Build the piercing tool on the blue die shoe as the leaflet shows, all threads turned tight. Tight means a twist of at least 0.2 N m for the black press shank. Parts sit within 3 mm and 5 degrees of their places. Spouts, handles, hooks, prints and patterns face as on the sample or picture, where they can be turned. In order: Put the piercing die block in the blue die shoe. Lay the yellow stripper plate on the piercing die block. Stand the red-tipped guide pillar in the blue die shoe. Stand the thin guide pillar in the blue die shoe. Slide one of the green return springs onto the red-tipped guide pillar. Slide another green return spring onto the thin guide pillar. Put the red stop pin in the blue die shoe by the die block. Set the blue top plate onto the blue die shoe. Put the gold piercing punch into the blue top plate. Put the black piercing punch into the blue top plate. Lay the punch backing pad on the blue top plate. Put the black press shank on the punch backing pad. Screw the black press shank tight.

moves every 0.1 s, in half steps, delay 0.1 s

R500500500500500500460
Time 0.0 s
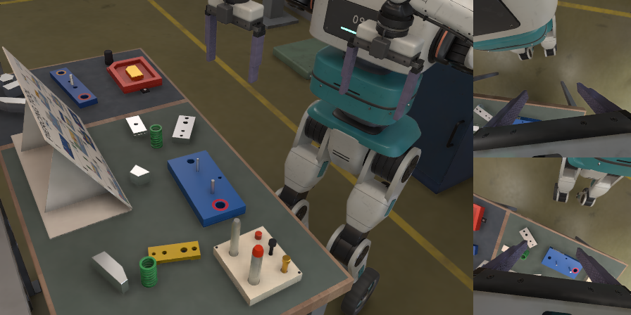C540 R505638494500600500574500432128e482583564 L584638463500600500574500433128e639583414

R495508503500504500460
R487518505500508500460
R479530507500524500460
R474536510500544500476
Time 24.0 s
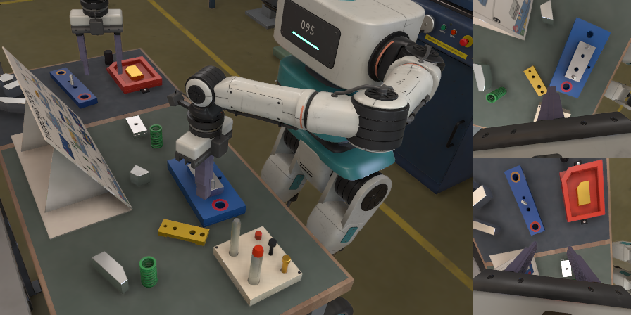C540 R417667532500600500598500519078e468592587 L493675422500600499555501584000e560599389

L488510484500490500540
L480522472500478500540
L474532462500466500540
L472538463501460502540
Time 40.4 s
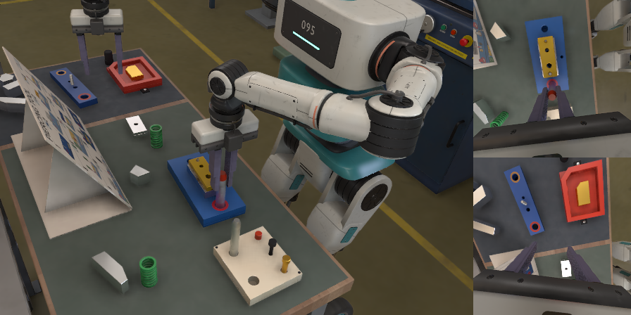C540 R417667532500600500598500519078e468593587 L502674429499600501588501547021e564599387

hold
hold
hold
L502498499499500498517
hold
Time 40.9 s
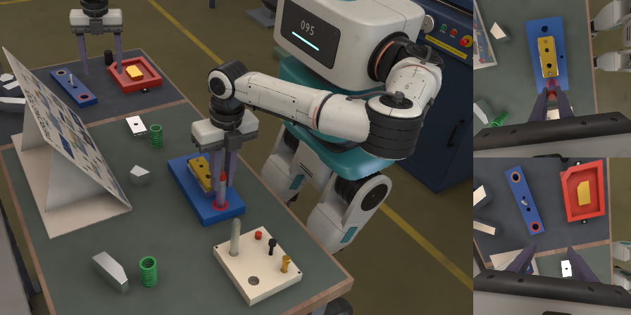C540 R416667532500600500598500519078e468592587 L502674429499600501588500547020e564599387

hold
hold
hold
hold
L498488501
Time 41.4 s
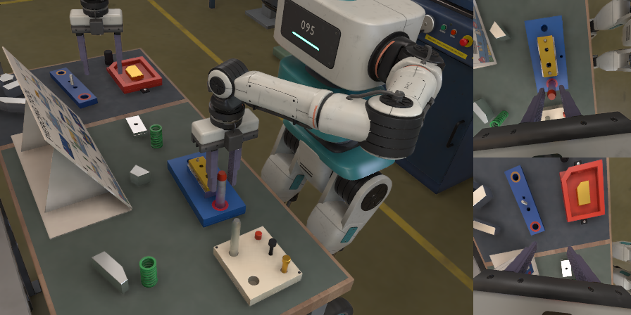C540 R417667532500600500598500519078e468592587 L502674429500600500588500547037e564599387

L498474501
L500462500e504478503
L500456500e503472505
L500460500
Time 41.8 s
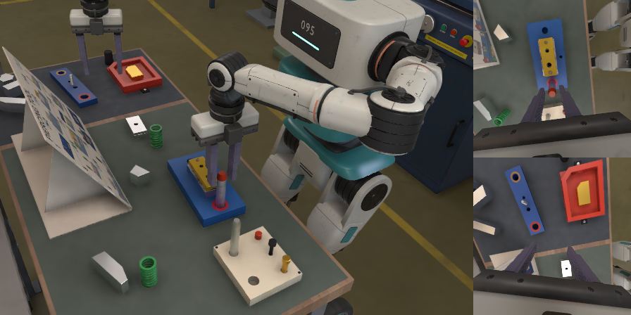C540 R417667532500600500598500519078e468592587 L502669429500600500588500547037e564596387

L498470501500500500463
hold
L500500500
L500506500
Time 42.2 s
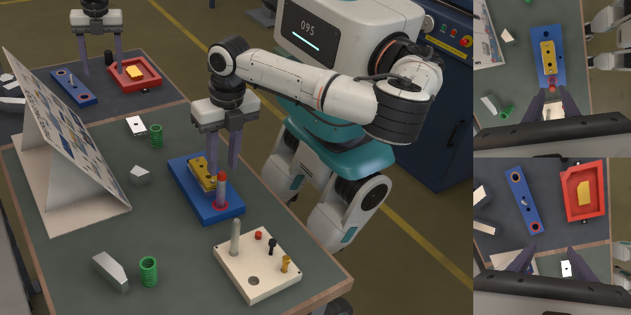C540 R417667532500600500598500519078e468592587 L502663429500600500588500547032e565593388

L500506500
L500506500
L500506500
L500506500
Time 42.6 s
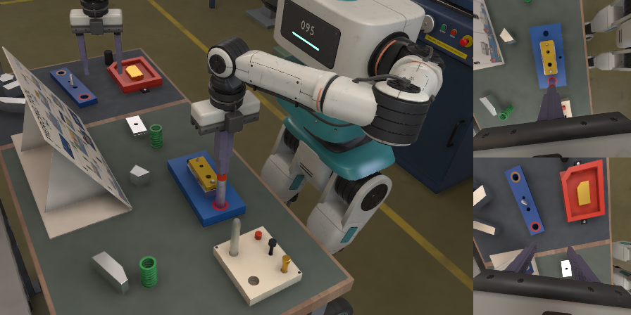C540 R417667532500600500598500519078e468592587 L502664429500600500588500547000e565594388

L500508500
L500514500
L500518500
L502526499
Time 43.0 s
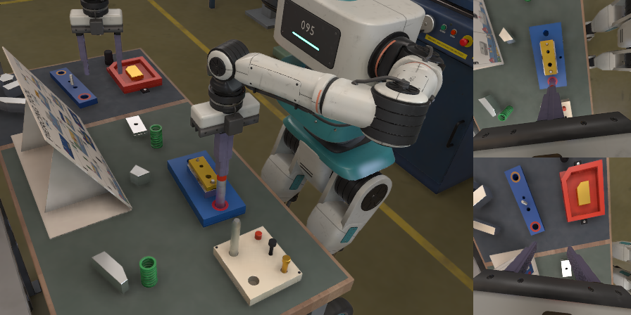C540 R417667532500600499598500519078e468592587 L502665429499600500588501547000e565594388

L502532499
hold
L502530499
L502518499
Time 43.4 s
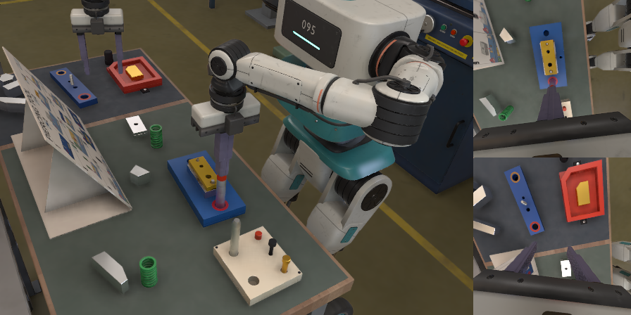C540 R417667533500600499598500519078e468592587 L502665429499600500588501547000e565594388

L502506499
L500504500
hold
hold
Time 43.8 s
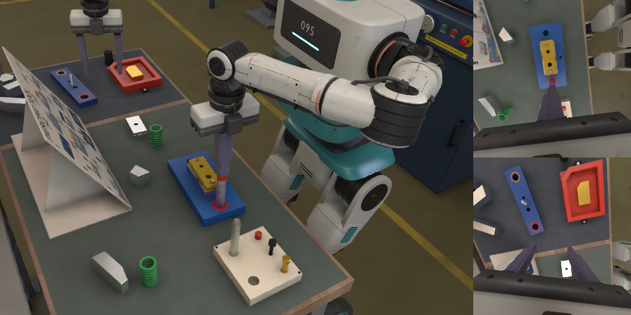C540 R417667532500600500598500519078e468592587 L502665429500600500588500547000e564594388

hold
L500490500
L500478496
L505466476
L511464455500498500500
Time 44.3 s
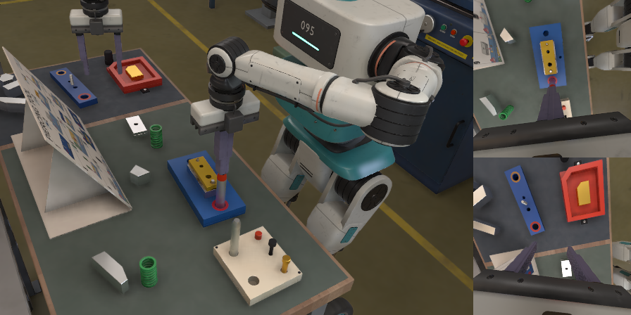C540 R417667532500600500598500519078e468592587 L502663429500600500588500547000e565593388

L516470431500496500500
L520480418500494500533
L522490412500494500500
L522498412499494498500e547500485
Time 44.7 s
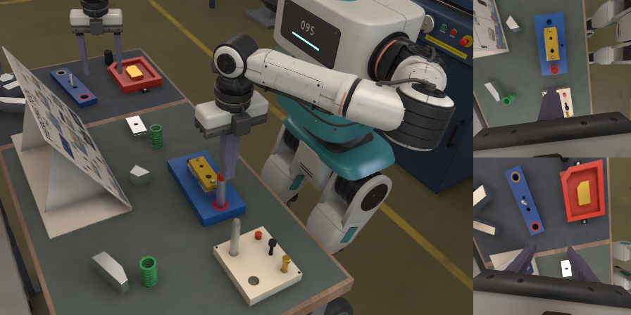C540 R417667532500600500598500519078e468592587 L505656415499600500587500550000e574593384

L519508420499494498500e537504488
L515514437498496501500
L510522460498498501500
L505522481
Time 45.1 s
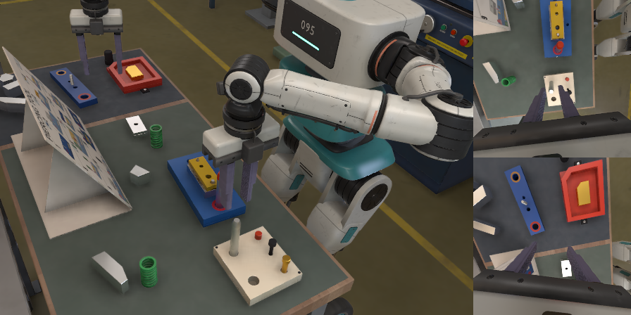C540 R417667532500600500598500519078e468592587 L509658397499600500585500553033e583595381

L502514495
hold
hold
L500512500499498498500
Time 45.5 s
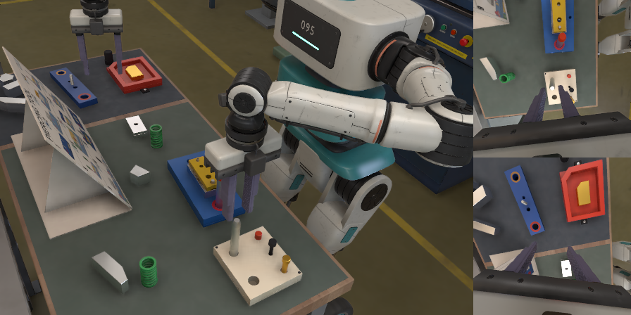C540 R417667532500600500598500519078e468592587 L510660396500600500585500553033e584596380

L500524500
L500536500
L500544500
L500546500
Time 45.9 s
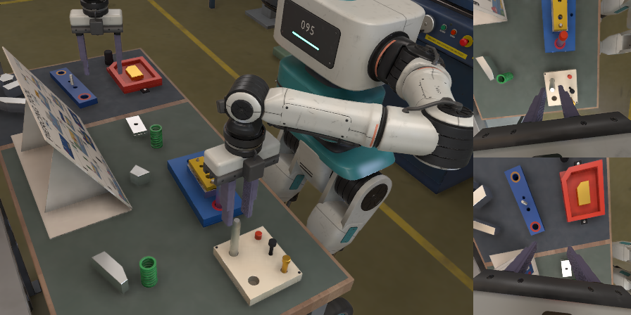C540 R417667532500600500598500519078e468592587 L510666396500600500584500554033e583599380

L500540500
L500528500
L500518500
L500508500
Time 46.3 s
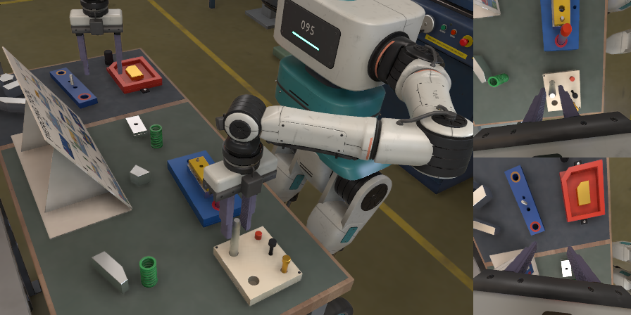C540 R417667532500600500598500519078e468592587 L510673396500600500584500554033e583601380

hold
hold
L500500500500500500467
hold
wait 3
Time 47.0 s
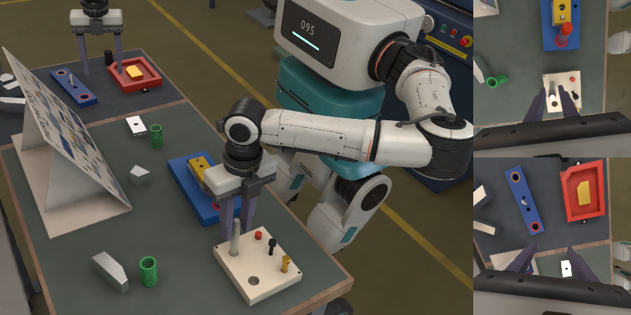C540 R417667532500600500598500519078e468592587 L510674396500600500584500554033e583602380

hold
hold
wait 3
L500486500
L498470501
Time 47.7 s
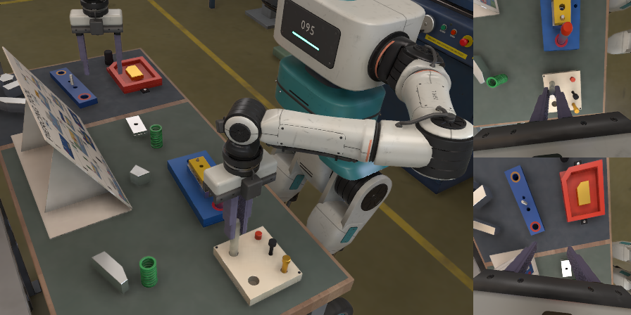C540 R417667532500600500598500519078e468592587 L510674396500600500584500554016e583602380

L489448509
L475436521
L454442540e447466521
L436454557e425468531
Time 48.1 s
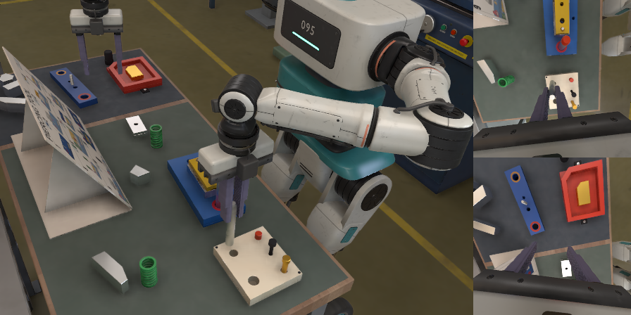C540 R417667532500600500598500519078e468592587 L504662400500600500584500554016e577596382

L425466567499502498500e414478539
L425474570498504501500e417482544
L429478574e424482548
L437476579501502502500
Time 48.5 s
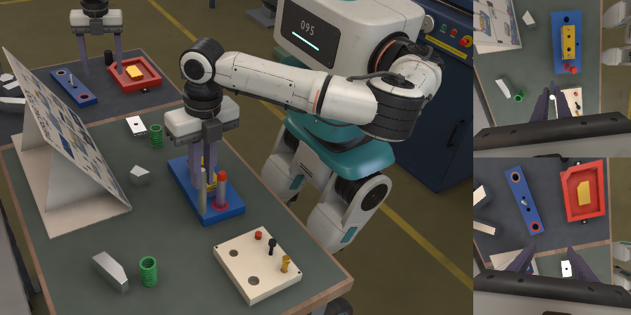C540 R417667532500600500598500519078e468592587 L488656416501600499585500553016e559592392

L449474588501504502500
L462476595
L478474600500504500500
L492476601500504500500
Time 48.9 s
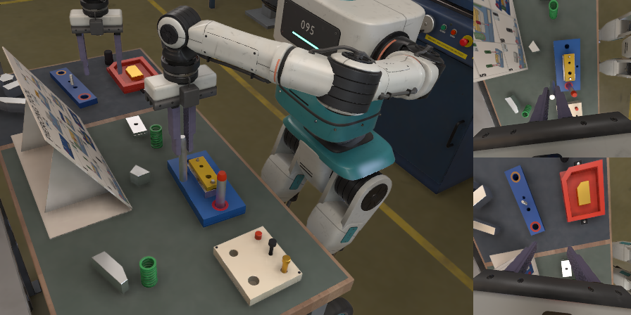C540 R417667532500600500598500519078e468592587 L480651434501600499586500551016e549589400

L502482602
L510492603501504502500
L511518597
L510546584502504499500
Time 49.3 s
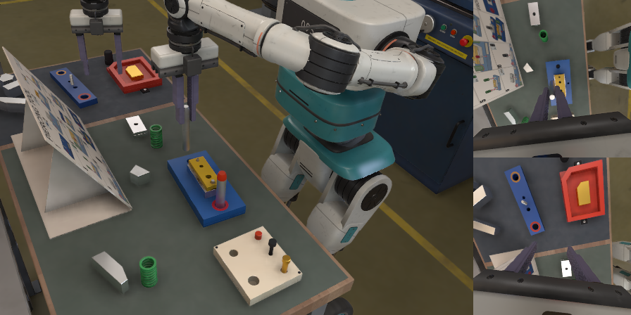C540 R417667532500600500598500519078e468592587 L481649456500600499588500548016e541586410

L506566556e478520522
L503572530500502500500
L502558512
L500538504
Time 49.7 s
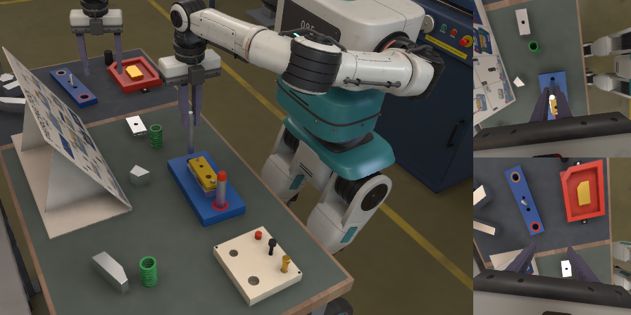C540 R417667532500600500598500519078e468592587 L482664467501600499588500547016e536592415

L500518500
hold
hold
hold
L500504500503500501500
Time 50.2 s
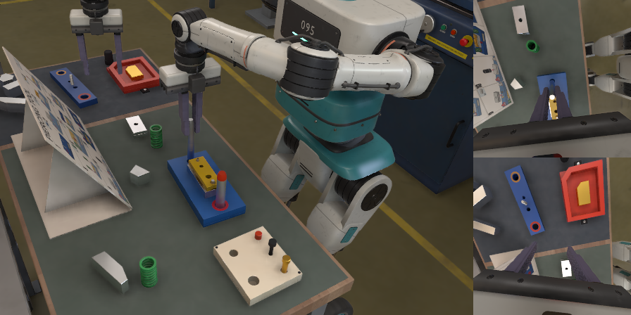C540 R417667532500600500598500519078e468592587 L482666467501600499588500547016e535593415

L500510500
L502514499
L502516499
L500518500
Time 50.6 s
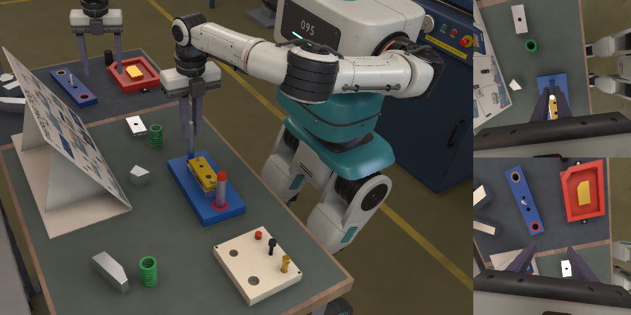C540 R417667532500600500598500519078e468592587 L483669467500600500588500547016e536594414

L500520500
L500524500
L500528500
L500532500
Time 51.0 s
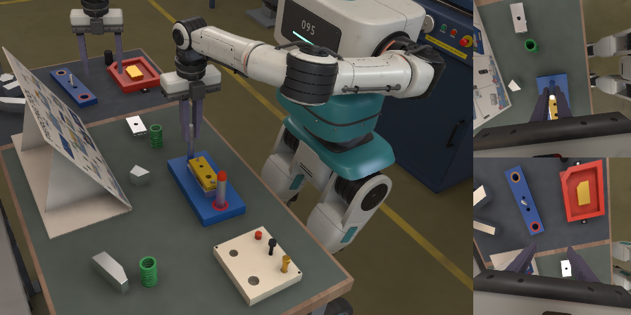C540 R417667532500600500598500519078e468592587 L482671467500600500588500547016e535595414

L500534500
L500534500
L502534499
L502534499
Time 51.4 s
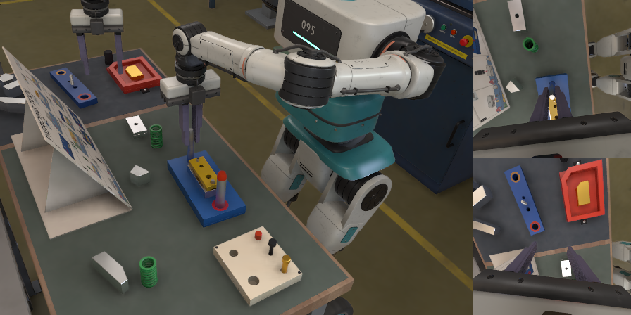C540 R417667532500600500598500519078e468592587 L482674467500600500588500547017e535597414

L500536500
L500538500
L502534499
L502516499
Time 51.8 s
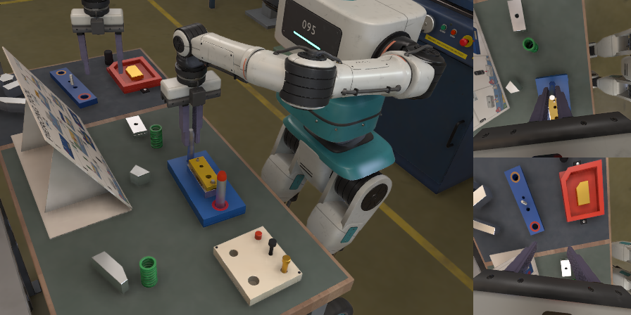C540 R417667532500600499598500519078e468592587 L482674467499600500588500547017e535597414

L502500499
L502498499
L502496499
hold
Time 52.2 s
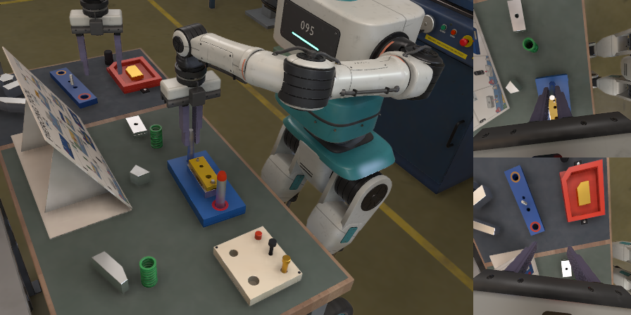C540 R417667532500600500598500519078e468592587 L482674467500600500588500547016e535597414

hold
L502498499500500500517
hold
hold
hold
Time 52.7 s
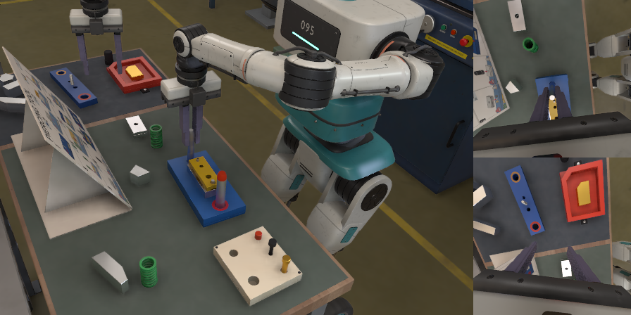C540 R417667532500600500598500519078e468592587 L483674467499600500588500547029e535597414

hold
hold
L500486500
L500468500
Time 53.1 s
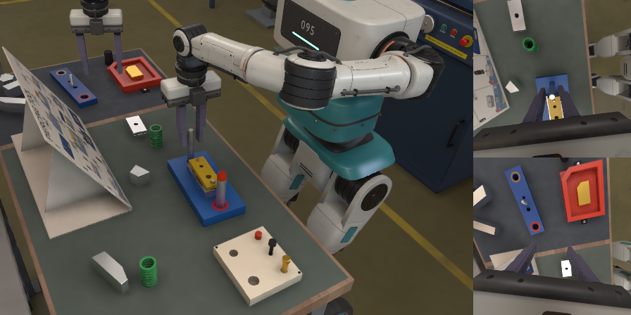C540 R417667532500600500598500519078e468592587 L483674467500600500588500547033e535597414

L498446497
L498434488499502498500
L492448454497510499500
L488472417496518497500
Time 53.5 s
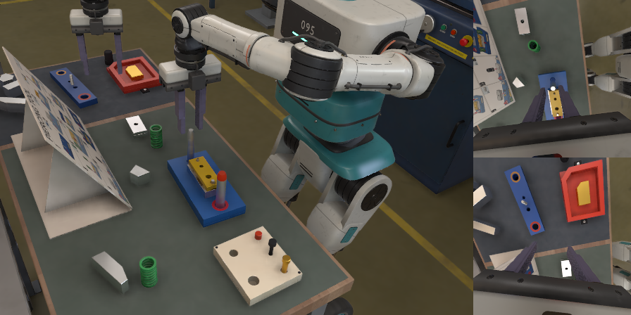C540 R417667532500600500598500519078e468592587 L482662465500600500589500545033e536592414

L485494400494526497500
L485506400494534497521
L484512403492536498500
L485514400492536498500
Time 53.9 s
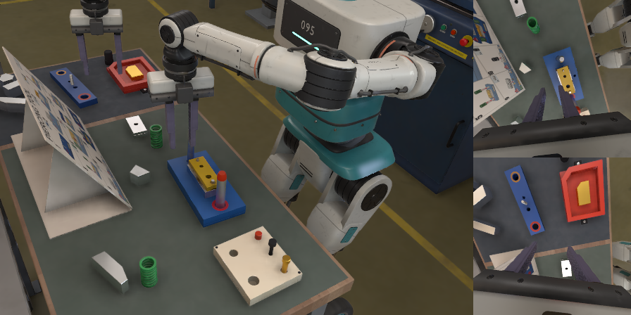C540 R417667532500600500598500519078e468592587 L478661441501600495598500522033e542593406

L484516399490536499500
L483514397491536500500
L483514400491536500500
L483514400491536500500
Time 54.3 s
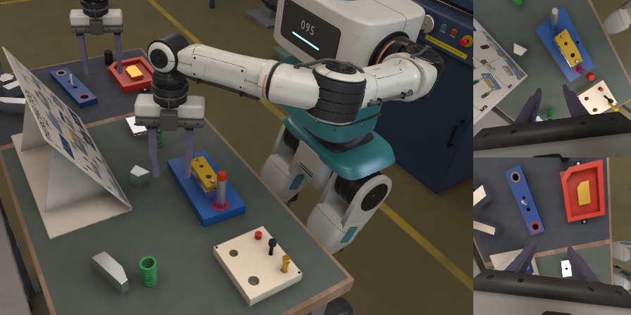C540 R417667532500600500598500519078e468592587 L475664419500599488600500495054e546596401

L483516400492536502500
L481514401492536502500e514506485
L481516401490536503500
L482520407490534503500
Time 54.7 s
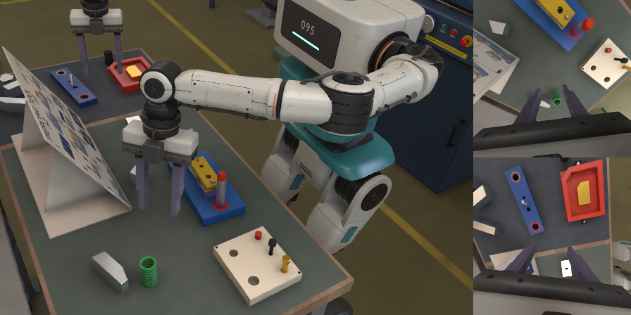C540 R417667532500600500598500519078e468592587 L471667399496599484596500472054e548598398

L486528414494528501500
L487530427497520502500
L491530452497510502500
L495526475
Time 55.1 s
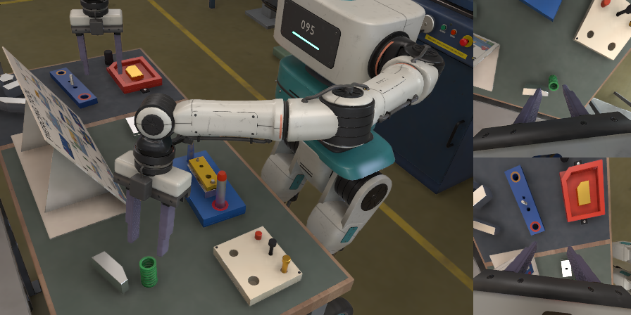C540 R417667532500600500598500519078e468592587 L468673382491598482589500455054e549602396

L498516492
hold
hold
hold
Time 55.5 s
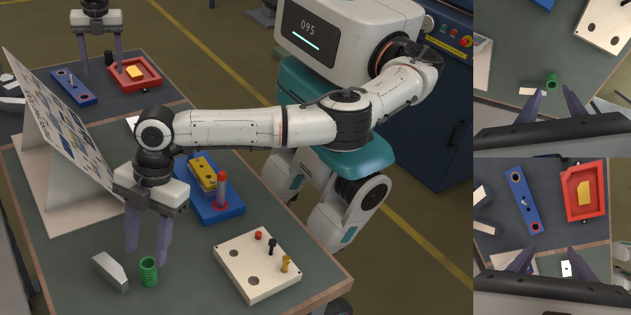C540 R417667532500600500598500519078e468592587 L468676380491598481589500454054e549604396

L500500500
L500508500
L500524500501502502500
L502538499
L502550499
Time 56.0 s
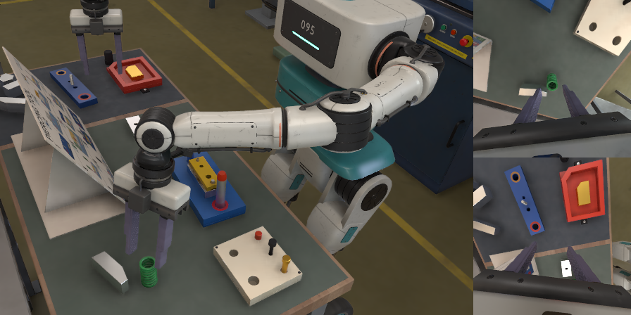C540 R417667532500600500598500519078e468592587 L468679380490598481589500454054e549606396

L500546500
L501534502
L500518500
hold
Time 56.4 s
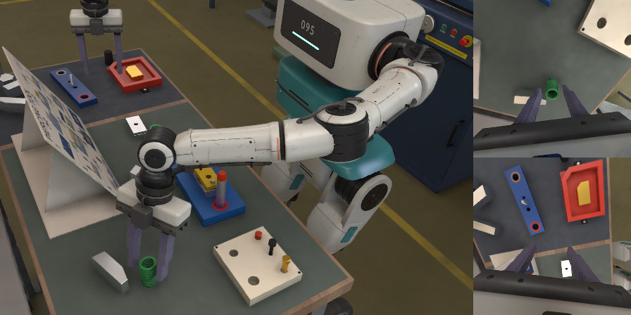C540 R417667532500600500598500519078e468592587 L468688380490598481589500453054e549610396

hold
L500498500500500500460
L500498500500500500460
L500500500500500500460
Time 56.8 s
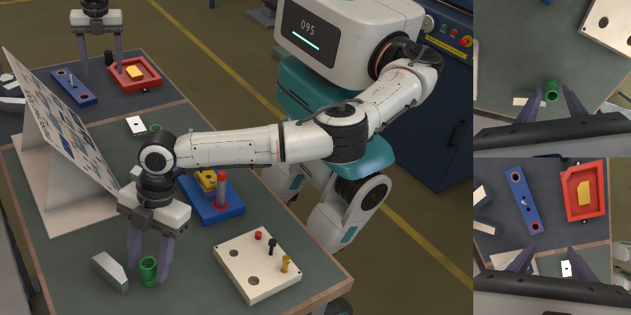C540 R417667532500600500598500519078e468592587 L468688380490598481589500454054e549610396

L500500500500500500460
L500500500500500500490
L500500500500500500490
L500500500500500500490
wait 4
L500488500
L501472502
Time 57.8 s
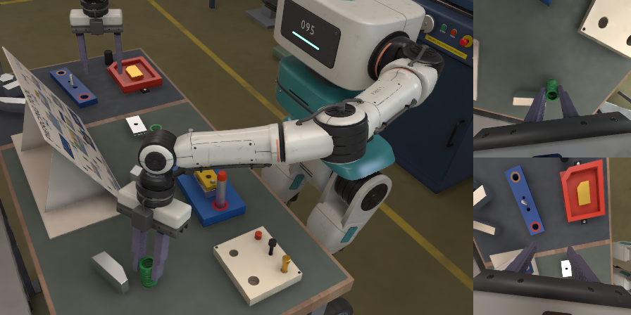C540 R417667532500600500598500519078e468592587 L468688380490598481589500454031e549610396

L504450507501498502500
L511432515500492500500
L520422528500482500500
L530422541500472500500
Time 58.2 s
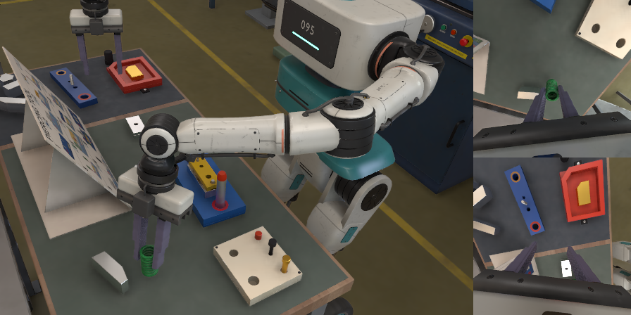C540 R417667532500600500598500519078e468592587 L469676382490598481591501457031e552603394

L539430554500468500500
L548442565502466499500
L553454574501468497500e518458499
L553462578501470497500e514464501
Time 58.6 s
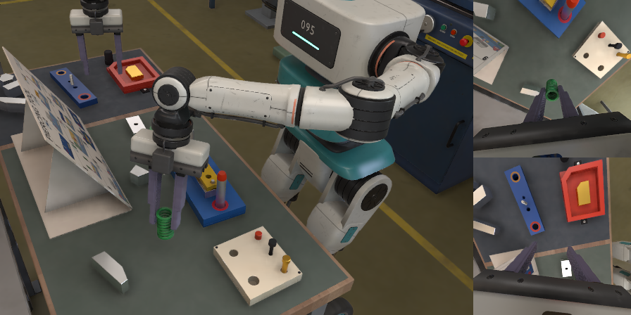C540 R417667532500600500598500519078e468592587 L477663393494598479597502477031e555596393

L554466580502470499500e512472500
L556470579502470499500e510476501
L557472580502470499500e506474506
L557476580501470497500
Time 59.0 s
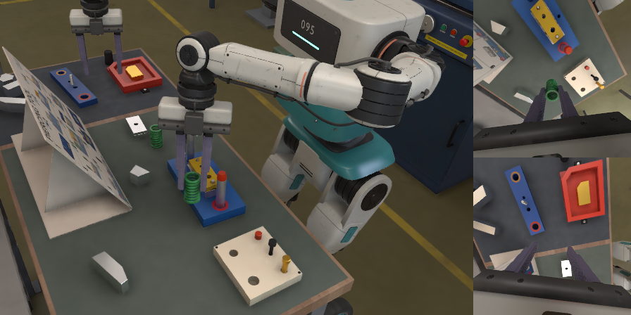C540 R417667532500600500598500519078e468592587 L489655410498598478600502500031e558589393

L551484574501474497500
L543496563502480499500
L529510543502488499500
L516516525
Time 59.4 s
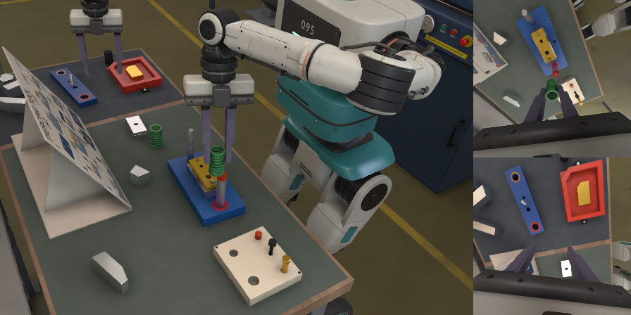C540 R417667532500600500598500519078e468592587 L501652426503598479598501520031e558585395

L506512510
L501504502
hold
L500500500
